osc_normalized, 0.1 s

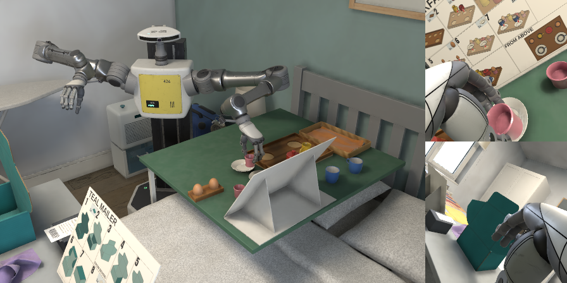R 497 -303 262, 58 -1 -81, 81 -2 58, 69, tips 12 8 134, 25 94 136, 7 93 135, -11 94 131. L 592 476 105, 0 0 -100, -65 -76 0, 37, tips 14 -21 134, 26 -75 136, 7 -73 136, -11 -46 60. Base. Camera 2108 470 978, -88 -9 -47, -10 100 -1

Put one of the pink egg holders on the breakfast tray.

[0.000, 0.000, 0.000, 0.000, 0.000, 0.000, -0.34, 0.000, 0.000, 0.000, 0.000, 0.000, 0.000, 0.000, 0.000, 0.000, 0.000, 0.000, 0.000, -0.057, 0.070, 0.035, 0.000, -0.002, 0.008, 0.57, 0.000, 0.000, 0.000, 0.000, 0.000, 0.000, 0.000, 0.000, 0.000, 0.000, 0.000, 0.000, 0.000, 0.000, 0.000]
